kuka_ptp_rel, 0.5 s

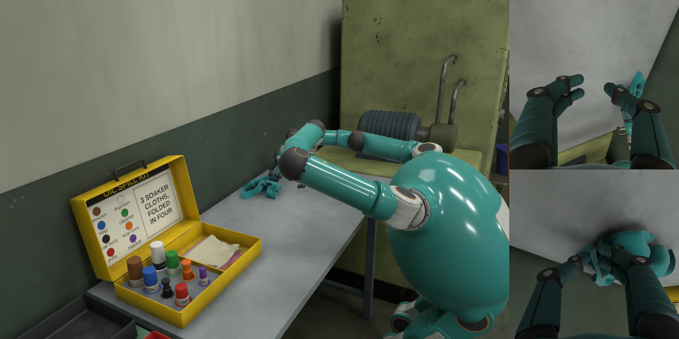R joints 109 48 -72 39 106 -65 -129, 771 -206 888, 35 36 -86, -76 65 -4, 9, tips 0 -13 146, 12 13 147, -12 13 147. L joints 138 61 -81 113 97 -82 -98, 499 60 1034, 37 -9 -92, 93 1 38, 28, tips 0 23 145, 12 -23 146, -12 -22 146. Torso joints 383. Base. Camera -148 1312 1643, 52 -77 -37, -84 -53 -6

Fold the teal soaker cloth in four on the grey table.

R: PTP_REL {A1 0.01, A2 -0.08, A3 -0.02, A4 -0.02, A5 -0.04, A6 0.02, A7 0.06}
R: GRIP(0.2)
R: SET_thumb({thumb_x 0.0, thumb_y 8.8, thumb_z 0.1})
R: SET_index({index_x 0.0, index_y -9.3, index_z 0.2})
R: SET_middle({middle_x 0.0, middle_y -8.3, middle_z 0.2})
L: GRIP(28.2)
